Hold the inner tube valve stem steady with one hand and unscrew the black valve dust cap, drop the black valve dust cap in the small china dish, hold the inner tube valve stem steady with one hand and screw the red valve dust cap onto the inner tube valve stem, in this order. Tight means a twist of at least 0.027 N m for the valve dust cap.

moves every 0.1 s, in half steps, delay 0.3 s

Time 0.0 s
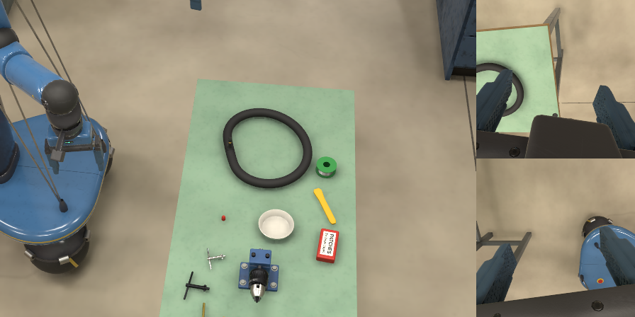C552 R412869538505600496400504493094e361830601 L484835653504599491537507593094e416805695

hold
B501497500
B504491500
B508482500
B512472500
L503502490 B516463500
B519456500
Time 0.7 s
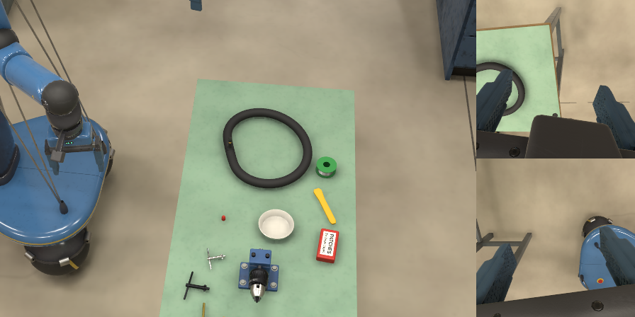C552 R413869536505600496400504493094e361830600 L484835652504599490537507593094e417805694

B521450500
B523445500
B525442500
B526440500
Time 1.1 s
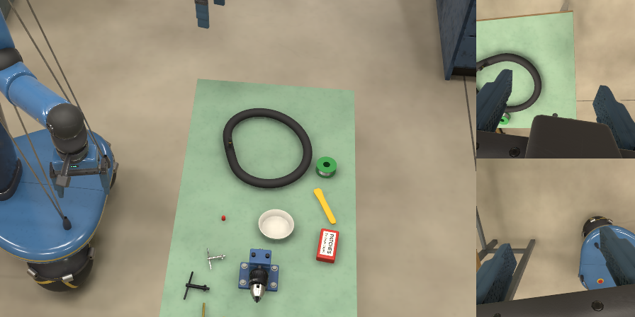C552 R418869518505600496400504493094e366830584 L490835633504599491537507593094e421805678

L500500500 B526438500
B526438500
B525441500
B524444500
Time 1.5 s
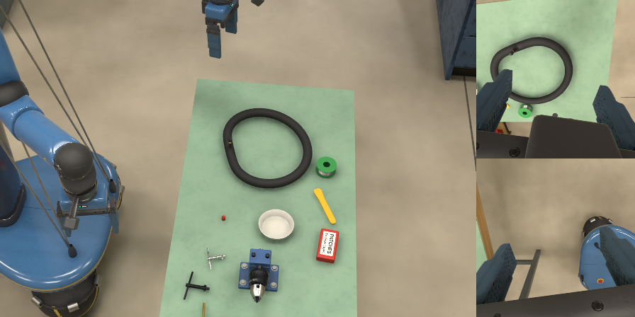C552 R426869491505600496400504493094e374830557 L498835606504599491537507593094e429805651

B522449500
B520455500
B516462500
B513470500
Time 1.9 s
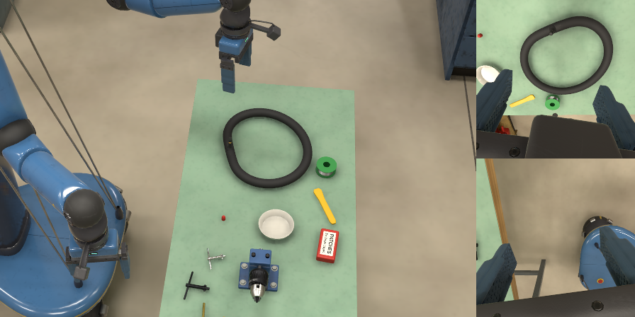C552 R434870463504600496400504493094e382830530 L506835578504600491537507593094e437805624

B509479500
B505488500
hold
hold
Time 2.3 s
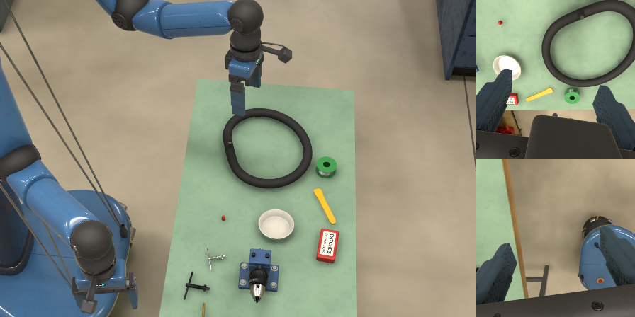C552 R439870447504600496400504493094e387830512 L511835562504600491537507593094e442805606

hold
hold
hold
R501502496
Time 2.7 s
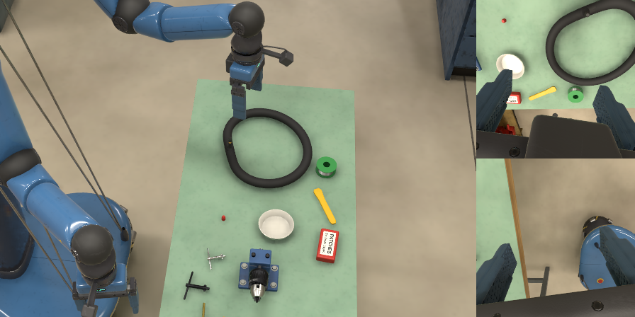C552 R439869446505600496400504493094e388830509 L511835561504599491537507593094e443805603

hold
hold
hold
L497502503497492500500
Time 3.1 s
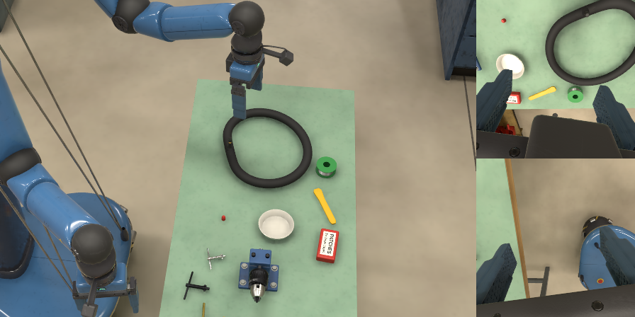C552 R439870445505600496400504493094e388830509 L511835560504600491537507593094e443805603

L496506502496482499495
L494512501493472496500
R500500500 L493518502490462497489
R504500508501502498500 L491522505485450496500
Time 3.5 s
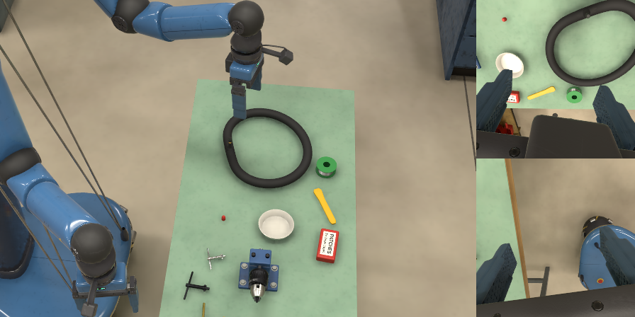C552 R439869446505600496400504493094e388830509 L511835561505599490533508594094e443805603

R508498519501506498495 L489524507483440496495
R514498530504510498500 L489526507483438496500
R520498539505514497491 L489526507483438496494
R527498553508518496500 L488528505484438495500
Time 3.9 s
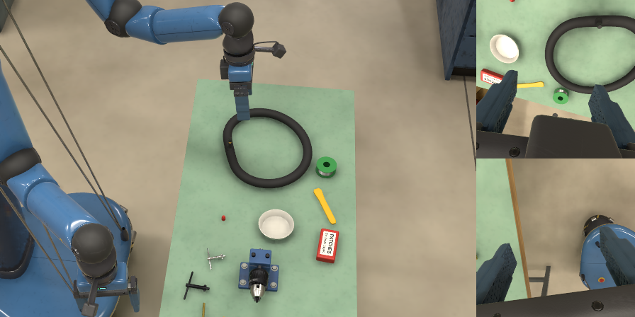C552 R440869447505600497400505494094e388830509 L509840561512598483501516599078e438811606

R532498562511522493492 L489526507484438495495
R537496572512526492500 L489526507481438495500
R541496583514528493494 L491526508481438495494
R544496585514530493500 L490526510483438496500
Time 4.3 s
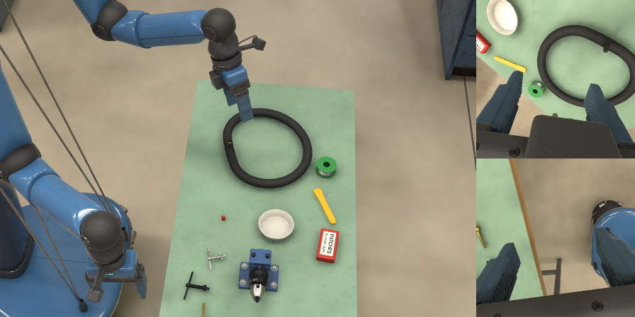C552 R445869457507600500400507507079e388830512 L507846563524595479457530585067e429818611

R546496586512530492494 L488526511483438496494
R546496586512530492500 L488526511481438495500
R546496586515530491493 L488526508481438495494
R544498585515530491500 L488526508481438495500
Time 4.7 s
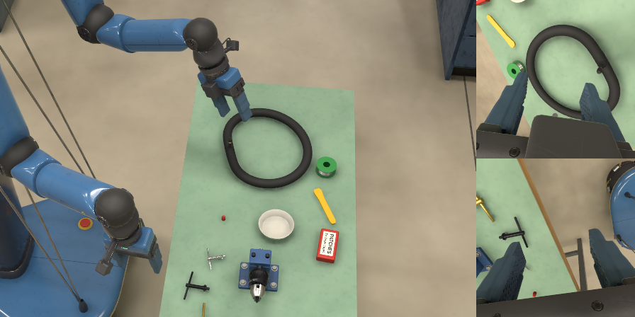C552 R454868474514599507405511529066e386831517 L505851565537591481425541551055e419824615

R545496584514530493492 L487528510478440495493
R545496584514530493500 L487528513477440494500
R546498586514530496493 L488526511477440494500
R544498585513532497500 L487528510475440493500
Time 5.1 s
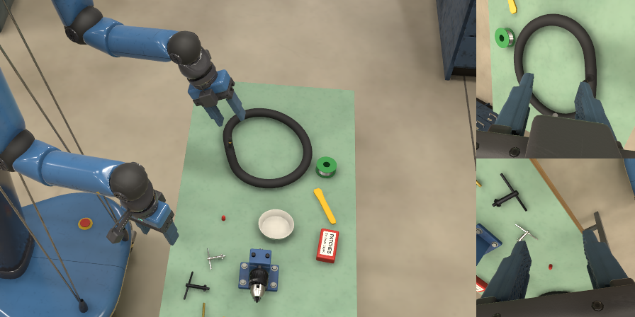C552 R464868493522597512415513551053e384832522 L502857567548587488413549505043e411827617

R545498584513532500496 L486528511474440491500
R544502582513532503500 L486528511471442492500
R542502584512532507500 L486530511469444490497
R542502584512532510500 L486530511469444487500
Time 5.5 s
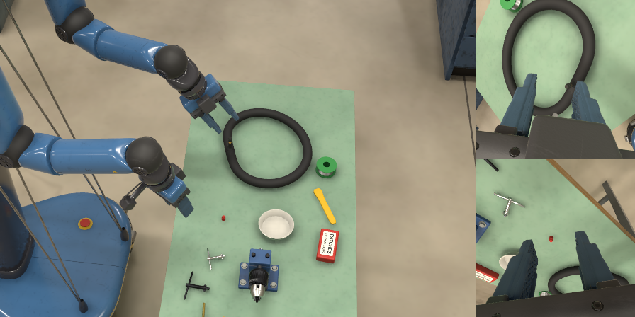C552 R474867512527595515430509571040e384832524 L499864569556583496424550458042e405830620

R542504584513534513500 L486532511467446486500
R541506585513534516500 L486530511464448484500
R540506584512534520500 L483532512463450482500
R537508584513534526500 L484530510462452480500
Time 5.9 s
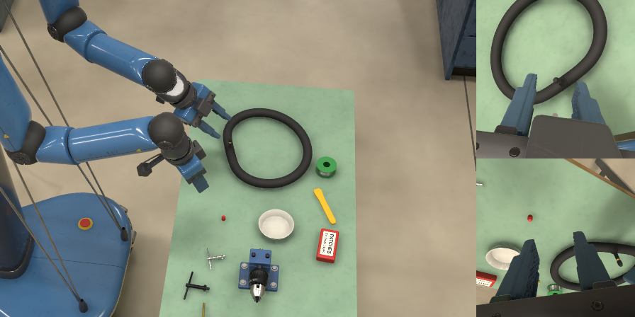C552 R484868530525595517450498586040e390831526 L496870572563577503455540420042e400831622

R537508584516534528500 L486528511464454481500
R537508582516534528500 L487524510467460483500
R535508578513532529500 L488522508475466487500
R531506569511528524500 L493514505482476490500
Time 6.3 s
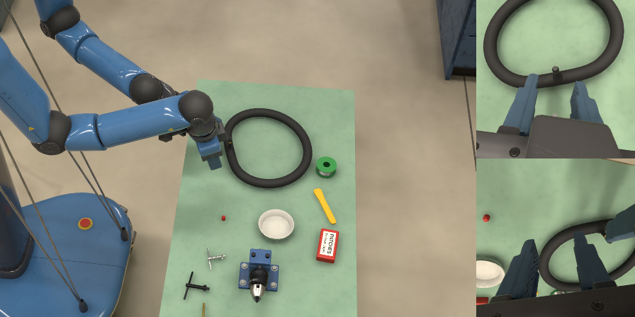C552 R492870549513597521476483595040e404828530 L493877574571569508493519402039e395832626

R526504560511524522500 L497506503489486494500
R519504546509520518500 L496504502
R515502535508514512500 L497502500498498499500
R511502524505510507500
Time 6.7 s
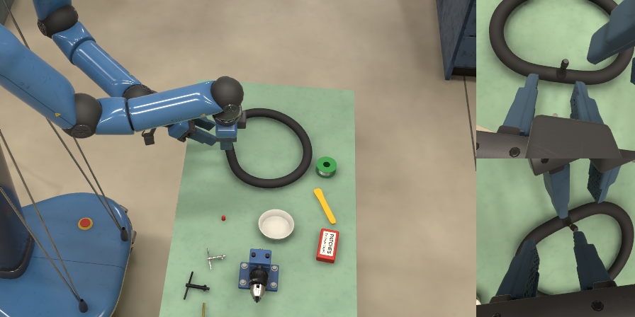C552 R499872566499596528503472596040e420820535 L491881576575565513516501401039e393832627

R506500515502506504500
hold
R500500503
L500498500
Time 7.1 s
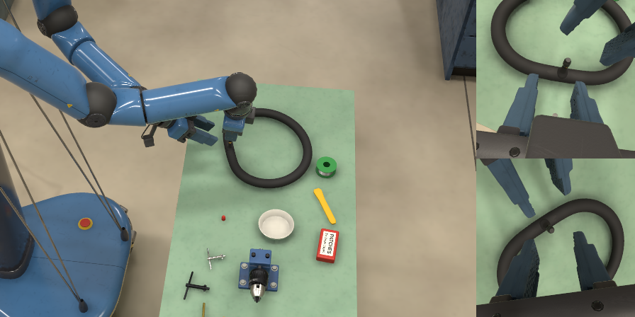C552 R503873573494594533515468594040e427814538 L491881576576564514518500402039e393832627

hold
R500500500500502500497 L500500500500500500495
R500502500496502499500 L505510497
R497506500490504500500 L512518495500500500486
R496510502484506497500 L518526494
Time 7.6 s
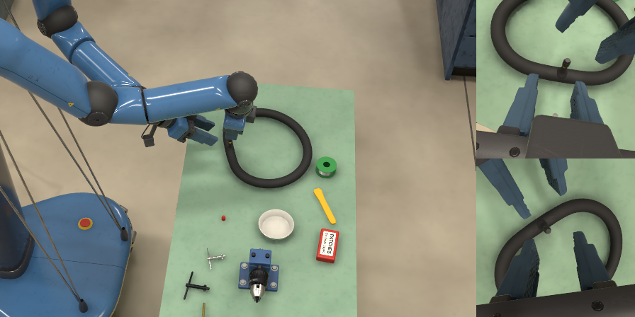C552 R503873574494594533516468593040e428813539 L491881576576564513518500402039e393832627

R497514503478508498490 L518530494500500500486
R496518505474508497500 L515524494
R496518502473508496495 L513518497
R495518503475508495500 L511514499
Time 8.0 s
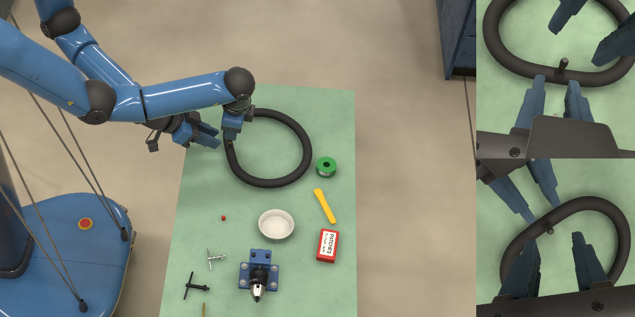C552 R502874574496597525519476595031e427814540 L494886575576564514518500402020e395832624

R496516505480508496497 L510512500500500500497
R496518502486506499500 L510510500
R498520499490502500497 L510510500
R500522500 L510508500
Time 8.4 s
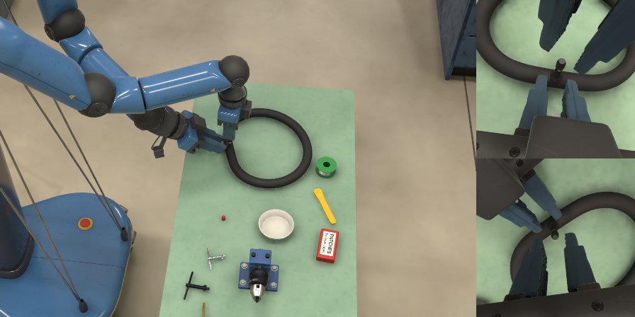C552 R502879575499600506525494597020e426814545 L497890574576564514518500402017e398831622

R500520500 L509508502
R500512500 L506504502
hold
hold
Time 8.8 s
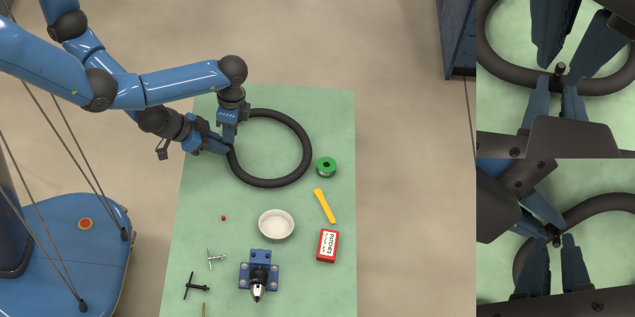C552 R501883575500600500526500596017e427812548 L499892574576564514518500402017e400831620

hold
hold
R499500502 L500502500500500500483
R497502503
R499504502
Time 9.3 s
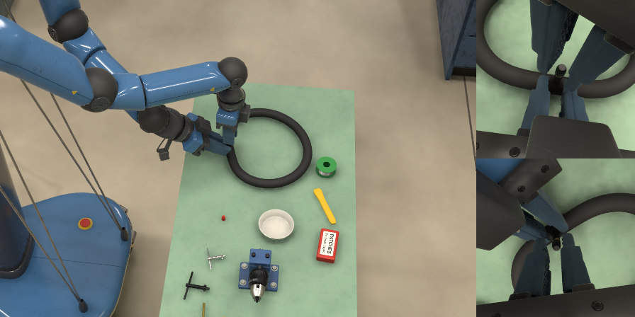C552 R501884575500600500526500596017e427812548 L499893575576564514518500402017e401830620

hold
hold
hold
hold
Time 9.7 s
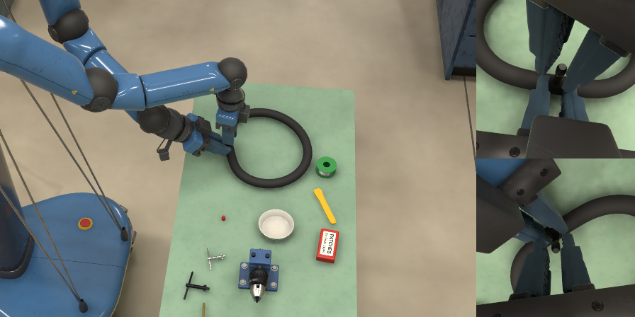C552 R501885575500600500526500596017e427812548 L499893575576564514518500402010e401830620

hold
hold
R499500502500502500495
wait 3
R500498500500500500497
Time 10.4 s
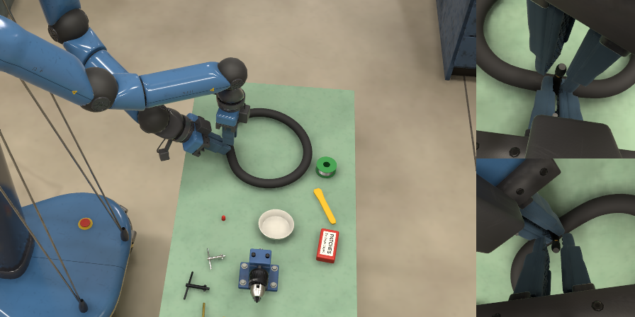C552 R501885575500600500527500596017e427812548 L499893575576564514518500402008e401830620

hold
R500500500500500500497
hold
R500498500500476500500
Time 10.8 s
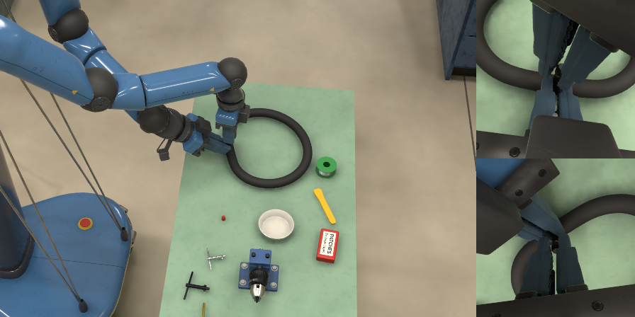C552 R501885575500600500527500596010e427812548 L499893575576564514518500402008e401830620

R500498500500434500500
R500500500500406500500
R500500500501398498500 L500500500
R500498500501396498500
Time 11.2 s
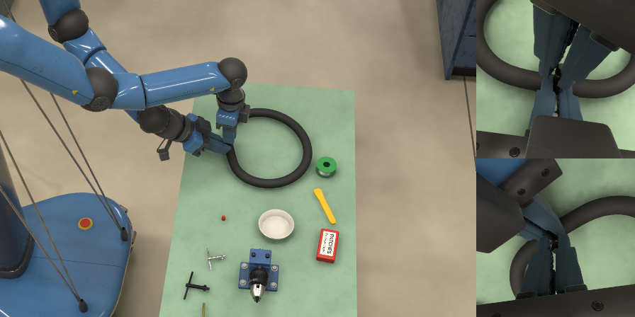C552 R501885575500600500520500598009e427812548 L499893575576564514518500402008e401830620

R500498500500396500500
R499500502500396500500
R500500503500396500500
R499498502500396500500
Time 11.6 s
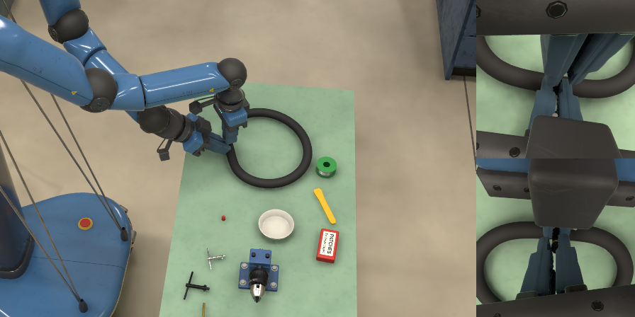C552 R501885575500600500448500586009e427812548 L500893575576564514518500402008e401830620

R499498502500396500500
R499500502500398500500
R499500502500396500500
R499500502500396500500
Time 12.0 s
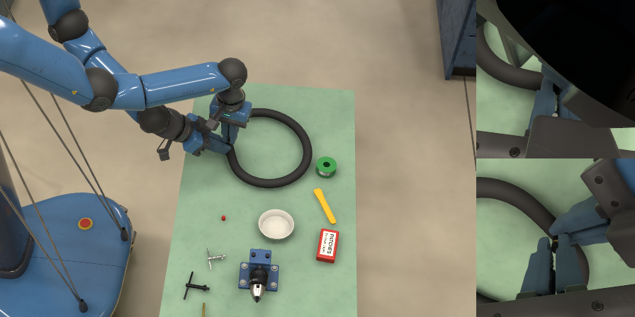C552 R501885575500600500403500523009e427812548 L499893575576564514518500402008e401830620

R497500503500396500500
R496500502500396500500
R496500502500396500500
R497500500499396502500
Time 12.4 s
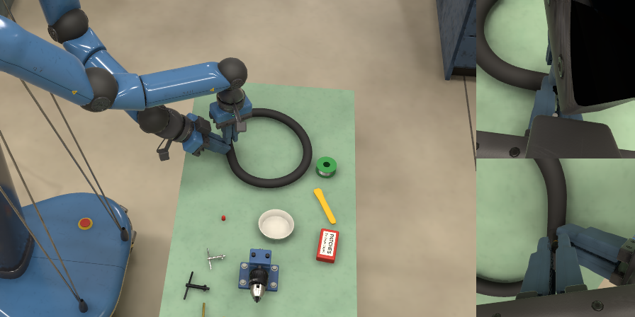C552 R501885575500600500415500448009e427812548 L499893575576564514518500402008e401830620

R497500500499398502500
R497500500500420503506
R497500500502462501500
hold
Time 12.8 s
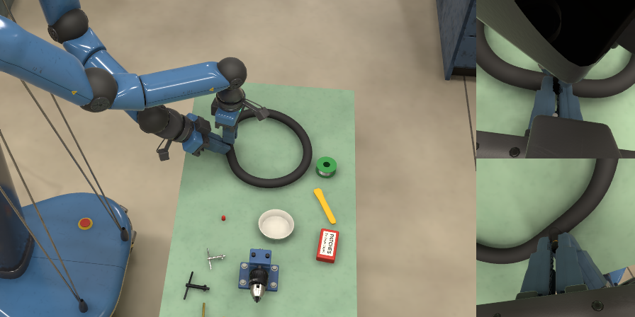C552 R501885575501600500477500403009e427812548 L499893575576564514518500402008e401830620

R497500500500500500500
hold
hold
hold
